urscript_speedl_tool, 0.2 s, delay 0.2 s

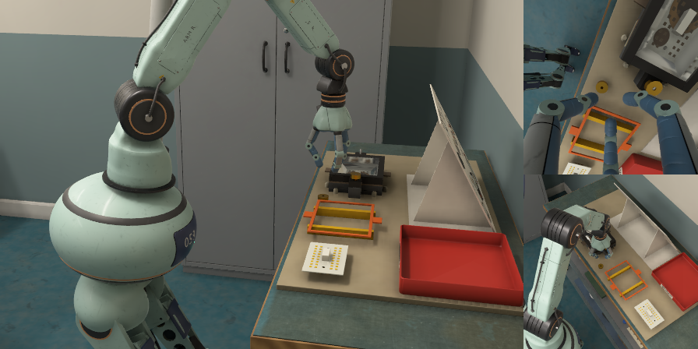R 177 504 1505, 1 100 0, 96 -1 -28, 40, tips 0 -28 146, 24 14 146, -24 14 147. Base. Camera 617, 0 33 94, 100 -1 0

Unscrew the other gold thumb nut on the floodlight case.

speedl(in_tool([0.047, 0.024, 0.000, -0.02, 0.00, 1.78]), a=5)
rq_move(184)
set_thumb([0.000, 0.000, 0.000])
set_index([0.000, 0.000, 0.000])
set_middle([0.000, 0.000, 0.000])
set_base([0.000, 0.000, 0.00])
